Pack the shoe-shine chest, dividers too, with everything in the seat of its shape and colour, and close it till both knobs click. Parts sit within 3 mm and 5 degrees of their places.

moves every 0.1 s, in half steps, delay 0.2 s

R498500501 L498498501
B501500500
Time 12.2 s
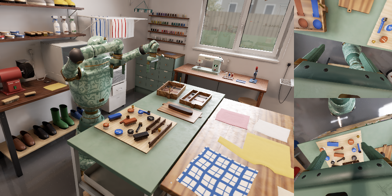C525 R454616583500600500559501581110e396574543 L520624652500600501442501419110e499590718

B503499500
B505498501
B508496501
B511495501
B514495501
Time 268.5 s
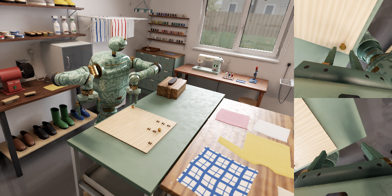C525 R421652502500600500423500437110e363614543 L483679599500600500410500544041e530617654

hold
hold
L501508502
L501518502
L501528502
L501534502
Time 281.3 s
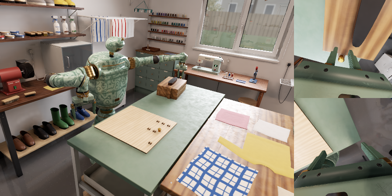C525 R416652493500600500422500437110e359613533 L602659729499600501410499545033e532618743

B501496500
B501496500
B501496500
B502495500
B502495500
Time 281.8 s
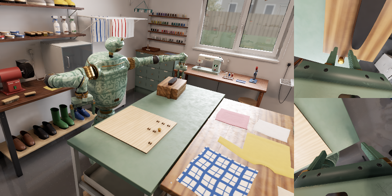C525 R415652491500600500422500437110e358613531 L601659727499600501410499545033e531618741

B501496500
B501495500
B501495500
B502495500
B502495500
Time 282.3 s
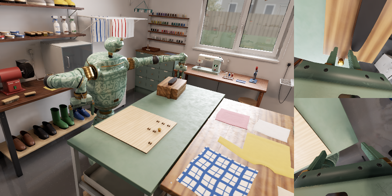C525 R415652489500600500422500437110e357613529 L600659726500600501411499545033e530618739

B501495500
B501495500
B502494500
B502494500
B502495500
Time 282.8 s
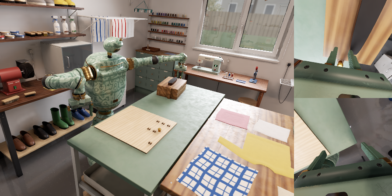C525 R413652486500600500422500437110e356613526 L599659722499600501411499545033e529618736

B501495500
B501495500
B501495500
B502496500
B502496500
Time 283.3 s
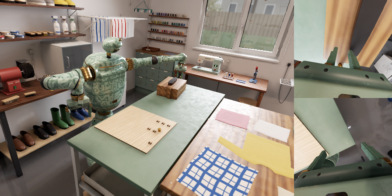C525 R412652483500600500422500437110e355613524 L597659720499600501411499545033e528618734

B501495500
B501496500
B501496500
B501496500
B501497500
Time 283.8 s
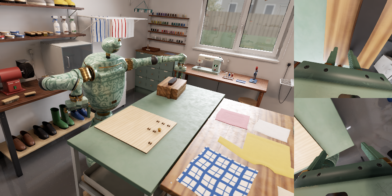C525 R411652481500600500422500437110e354613521 L596659717499600501411499545033e527618731

B501497500
B501497500
B501497500
hold
B500498500
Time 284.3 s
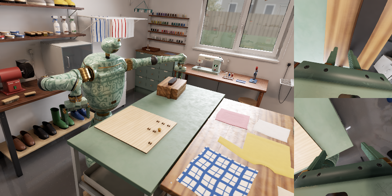C525 R411652479500600500422500437110e353613520 L596659716499600501411499545033e526618730

hold
B501499500
hold
hold
B500498500
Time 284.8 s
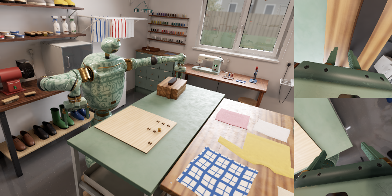C525 R411652478500600500422500437110e353613519 L596659715499600501411499545034e526618729

B502492500
B505483499
B508471499
B512460500
B515452500
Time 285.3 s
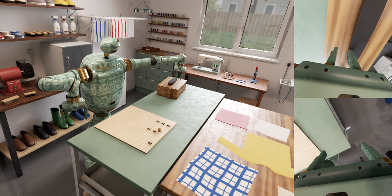C525 R408652472500600500422500437110e350613512 L593659708499600502411498545033e523618721

B516445499
B517441499
B518439499
B518439500
B517442500
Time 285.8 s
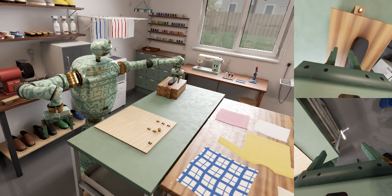C525 R395652442500600500422500437110e338613483 L581659678499600501411499545033e512618692

B515448499
B513455499
B511465500
B508475500
B504487500
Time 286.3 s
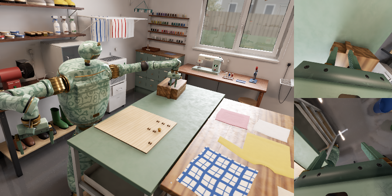C525 R385652418500600500422500437110e328613461 L571659653499600501411499545033e502618670

hold
hold
hold
hold
hold
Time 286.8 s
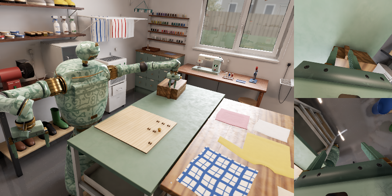C525 R383652414500600500422500437110e326613454 L569659649499600501411499545033e500618663

hold
hold
hold
hold
L496500488
L492502471
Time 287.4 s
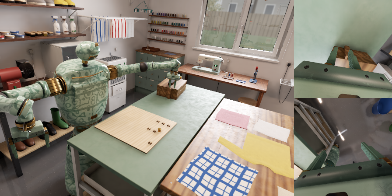C525 R383652413500600500422500437110e326613454 L569659649499600501411499545033e500618663

L484506447500502500500
L477510423500504500500
L471512401500504500500
L468514387498504501503
L467516378498504501500
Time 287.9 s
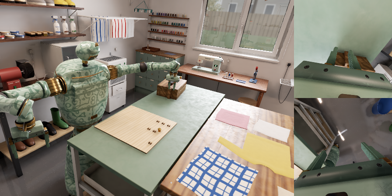C525 R383652413500600500422500437110e326613454 L565661635500600502412499547033e500619663

L465516380498504501500
L467514381498504501500
L467514381498506501500
L465516380e529496437
L465516380500504500500
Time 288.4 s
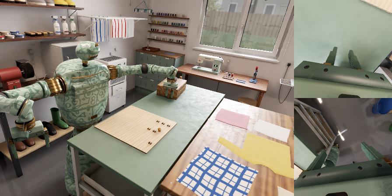C525 R383652413500600500422500437110e326613454 L557665602500600501413499550036e507620651

L467514378499506498503
L465514380
L467514381498504501500
L467514378498506501500
L468514380
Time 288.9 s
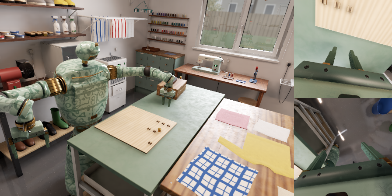C525 R383652413500600500422500437110e326613454 L547670569500600501416499554039e513620630

L468514383497504500500
L467514381497506500503
L467514381
L471516395499504498500
L476516411
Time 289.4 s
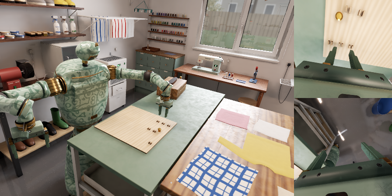C525 R383652413500600500422500437110e326613454 L539674539499600501418499557042e513621607

L485518444
L492518471499502498500
L499510491
L502502499
hold
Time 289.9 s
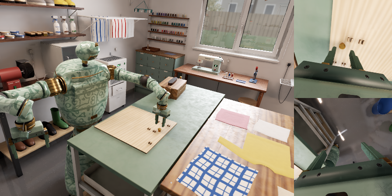C525 R383652413500600500422500437110e326613454 L534679519500600501419499559042e507624587

hold
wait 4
L501498502
hold
hold
L500500500
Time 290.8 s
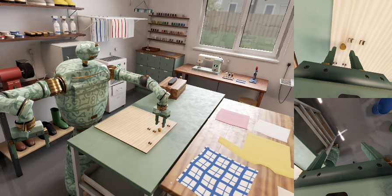C525 R383652413500600500422500437110e326613454 L534679519500600500420500559042e507624586

hold
L500508500
L500520500
L501532502
L501538502
L498530501
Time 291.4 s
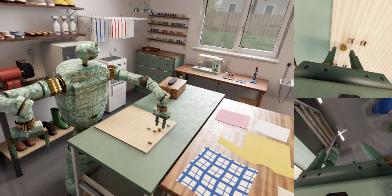C525 R383652413500600500422500437110e326613454 L534683519500600501420500559042e507627586

L498520501
L500508500500500500500
hold
hold
L500498503500500500472
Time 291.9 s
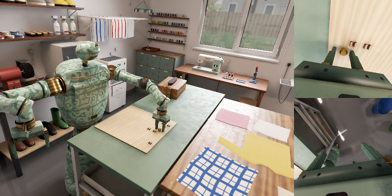C525 R383652413500600500422500437110e326613454 L534688519500600501420500560042e506629586

hold
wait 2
L500500500500500500491
hold
L498498501
hold
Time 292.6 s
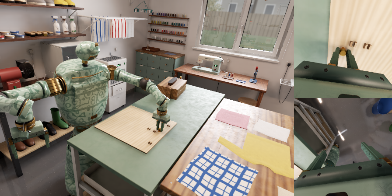C525 R383652413500600500422500437110e326613454 L534689519500600501420499560023e506629586

hold
L501488504e503486505
L502476513500498500500
L509470543
L516474574500498500500
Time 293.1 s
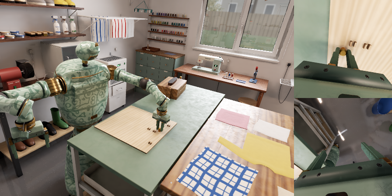C525 R383652413500600500422500437110e326613454 L535687520500600501419500559023e507627587

L522474600500496500500
L526472615
L526472622500496503500
L528472625501496502500
L527474623501496502500
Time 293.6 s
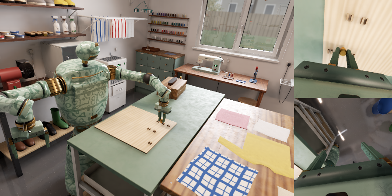C525 R383652413500600500422500437110e326613454 L539680540501600500418501557023e513624608

L528472625501496502500
L527472623501496502500
L527472623500494500500
L527474623
L528474625503496500500
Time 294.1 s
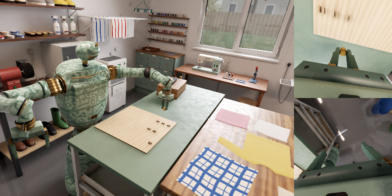C525 R383652413500600500422500437110e326613454 L547673573500600500416500554023e512622637

L527474623503496500500
L529474622500496500500
L529472622500494500500
L528472625
L527474621502496499500
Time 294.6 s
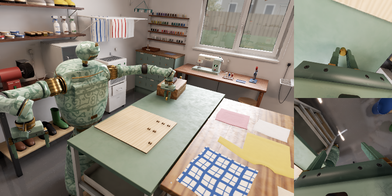C525 R383652413500600500422500437110e326613454 L554666606500600500414500551023e504620658

L527474621502496499500
L529474622500496500500
L526474619500496500500
L524478609502496499500
L521484591502496499500
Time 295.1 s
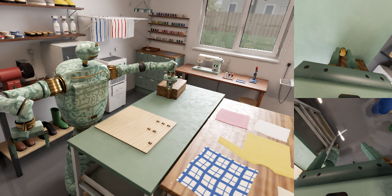C525 R383652413500600500422500437110e326613454 L563658643499600499412500547023e496619668

L514496561
L507506534502498499500
L503506515
hold
L500498500502500499500
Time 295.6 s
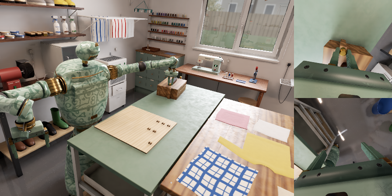C525 R383652413500600500422500437110e326613454 L566657660499600499410500545023e496618668

hold
hold
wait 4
L501502504
L503508510501500502500
L503512508
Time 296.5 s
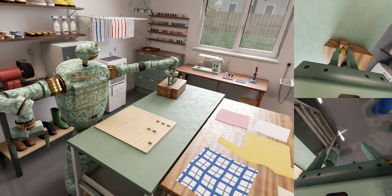C525 R383652413500600500422500437110e326613454 L567657661500600500410500544023e496618668

L501514502
L498512501
L498508501
L500506500
L500506500
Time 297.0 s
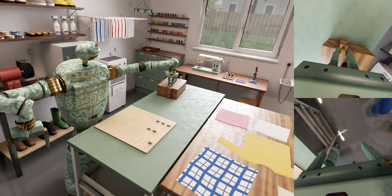C525 R383652413500600500422500437110e326613454 L567660662499600501410499544023e496619668

L500504500
L498502501
hold
hold
hold
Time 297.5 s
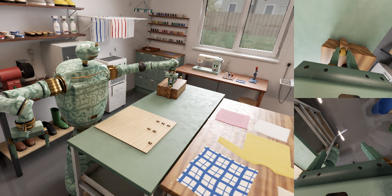C525 R383652413500600500422500437110e326613454 L567662662499600501410499544023e496619668

L500504500
L500510500
L500514500
L500512500
L500514500
L500518500
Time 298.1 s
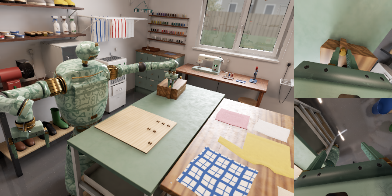C525 R383652413500600500422500437110e326613454 L567663662499600501410499544023e496620668

hold
hold
hold
L500506500
L500496500
L500494500
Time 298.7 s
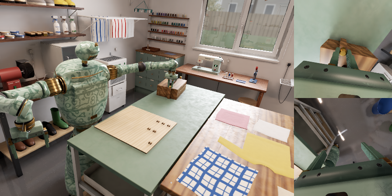C525 R383652413500600500422500437110e326613454 L567663662500600501410499544023e496620668

hold
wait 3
L500494500500500500511
hold
hold
hold
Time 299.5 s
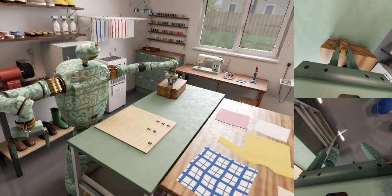C525 R383652414500600500422500437110e326613454 L567663662499600501410499544024e496620668

hold
hold
L498488501500500500508
L498474501500500500528
L498454501
L500442500500500500508
